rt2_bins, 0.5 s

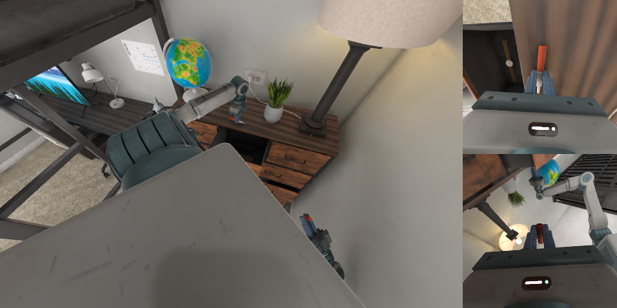R 413 21 990, 12 91 41, -98 5 16, 12. L 482 599 1026, 0 0 -100, 87 49 0, 12. Camera 92 63 1640, 31 48 -82, 84 -54 0

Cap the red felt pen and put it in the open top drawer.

0 128 128 128 128 128 128 254 116 58 157 91 114 120 255
